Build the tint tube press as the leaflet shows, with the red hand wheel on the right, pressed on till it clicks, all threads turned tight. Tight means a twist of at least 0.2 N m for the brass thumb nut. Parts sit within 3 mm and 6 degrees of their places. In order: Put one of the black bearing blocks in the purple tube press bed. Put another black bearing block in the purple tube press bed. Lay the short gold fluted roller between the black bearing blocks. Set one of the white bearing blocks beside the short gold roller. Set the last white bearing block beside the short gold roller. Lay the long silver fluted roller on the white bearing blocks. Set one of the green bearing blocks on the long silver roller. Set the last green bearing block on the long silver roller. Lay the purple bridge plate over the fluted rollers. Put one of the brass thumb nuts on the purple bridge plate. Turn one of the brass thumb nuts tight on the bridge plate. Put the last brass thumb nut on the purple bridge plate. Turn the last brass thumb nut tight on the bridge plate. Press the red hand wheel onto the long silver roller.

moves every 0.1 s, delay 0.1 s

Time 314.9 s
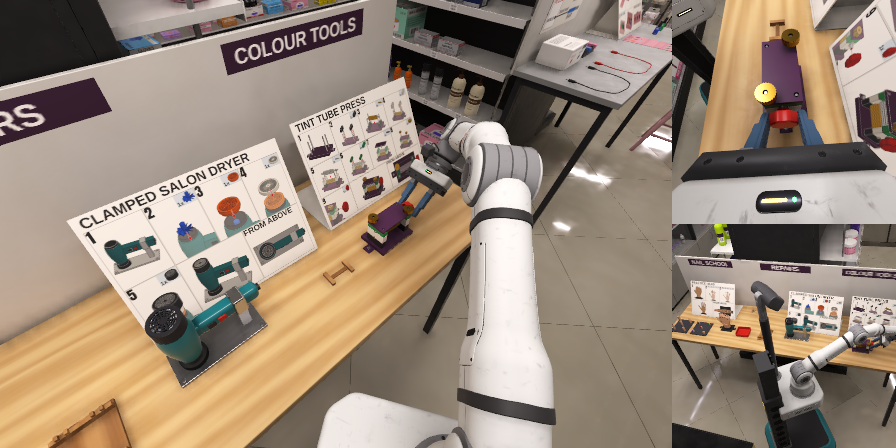C548 R548651403447571454434500575040e563575345

R493499494
R499499499500500500500
hold
hold
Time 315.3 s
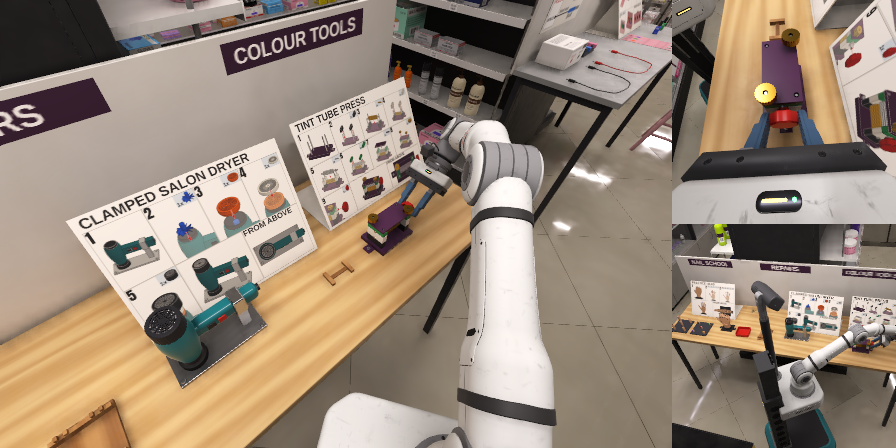C548 R548651403448572454434500575040e563574345

hold
hold
hold
R499499499499500501500
R500499500
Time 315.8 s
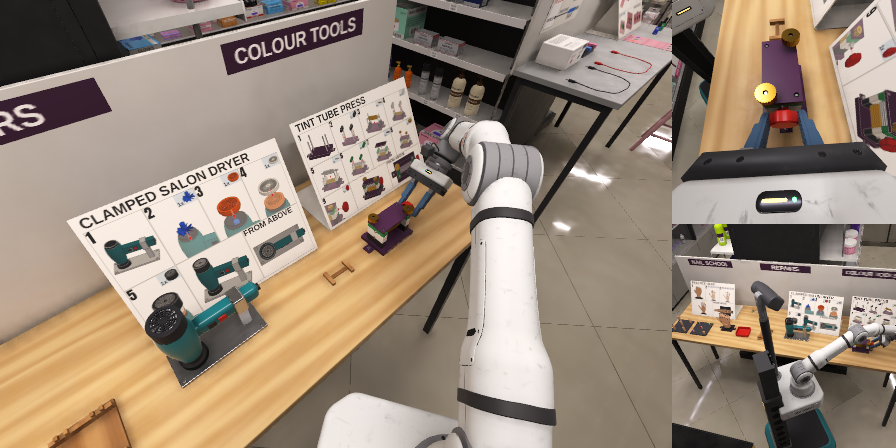C548 R548651403448572454434500575040e563574345

R501499501
R503499503
R504499503
R500500500
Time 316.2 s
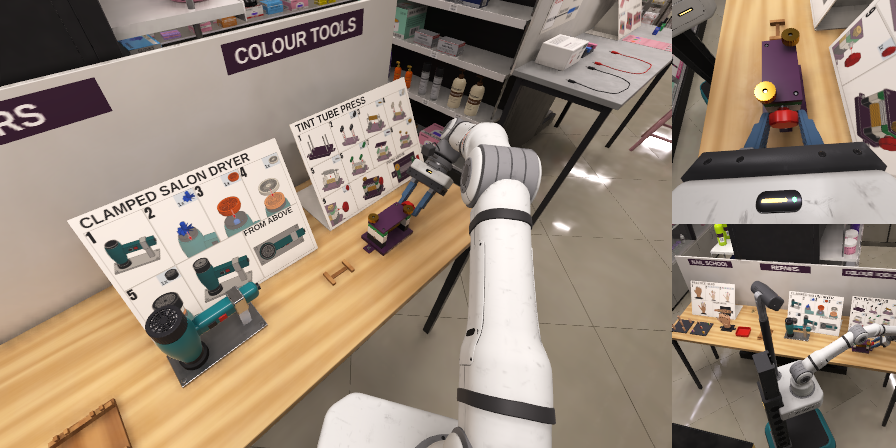C548 R548651404447571454434500575040e563576346

hold
R500499500
R500499500
hold
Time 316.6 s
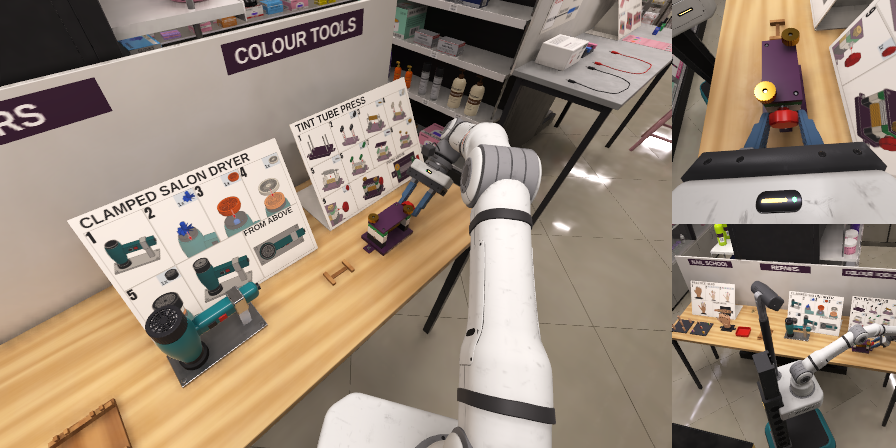C548 R548651404447571454434500575040e563576346

hold
R500499500500500500516
hold
hold
hold
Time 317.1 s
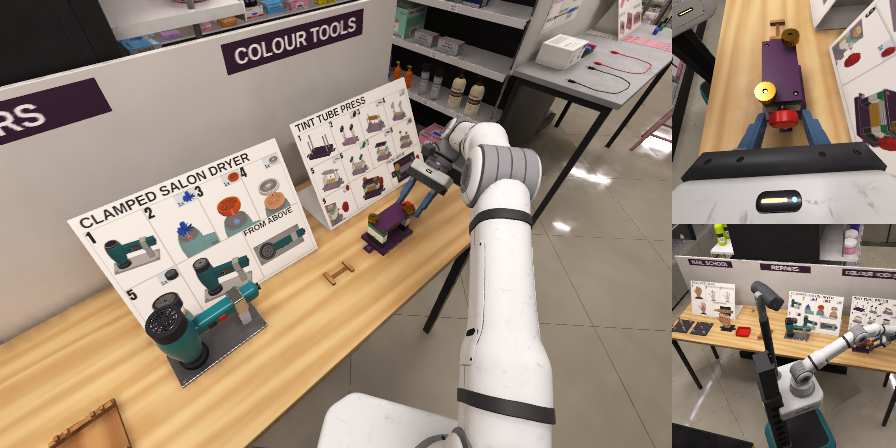C548 R548650404447571454434500575051e563576346

hold
R503497502
R506492505
R510483508
R513473511
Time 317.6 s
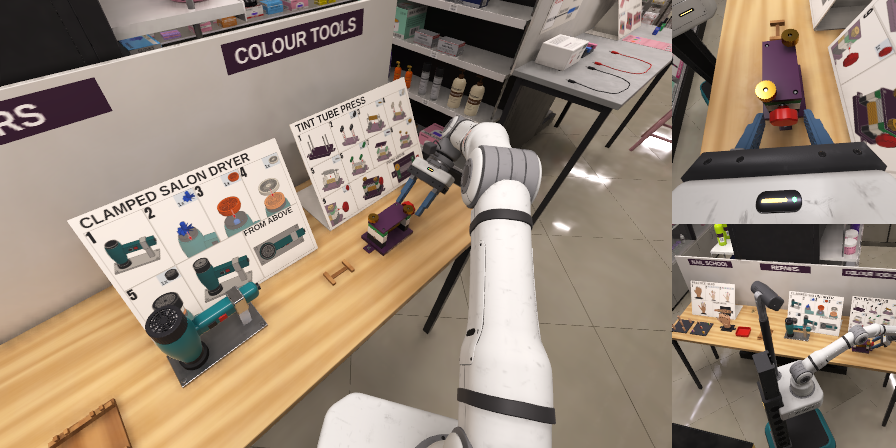C548 R549649405447571454434500575056e564577346

R511464509
R506458505
R502463501
R500474500
